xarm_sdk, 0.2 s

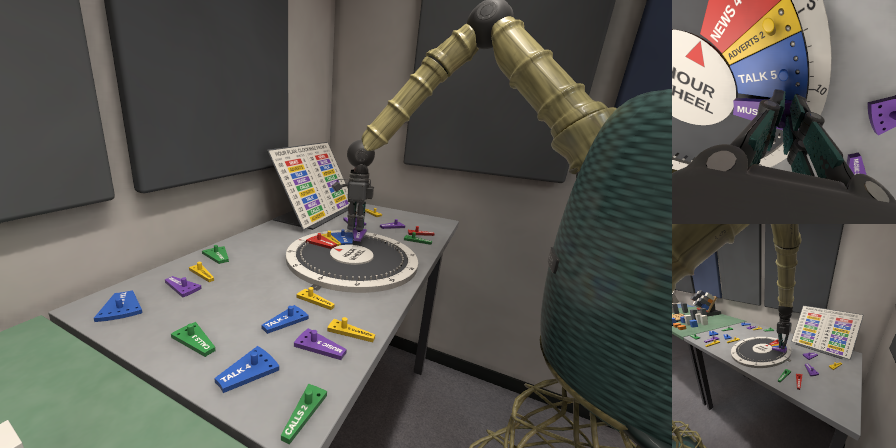R 691 -346 52, 0 1 -100, 17 -98 -1, 11. Camera 353 644 417, 36 -87 -33, -92 -40 5
arm.set_servo_cartesian([691.1, -345.6, 52.5, -179.6, 0.0, 10.1])
arm.set_gripper_position(80)

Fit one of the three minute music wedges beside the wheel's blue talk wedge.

arm.set_servo_cartesian([688.5, -346.5, 50.1, -179.6, 0.0, 6.6])
arm.set_gripper_position(0)
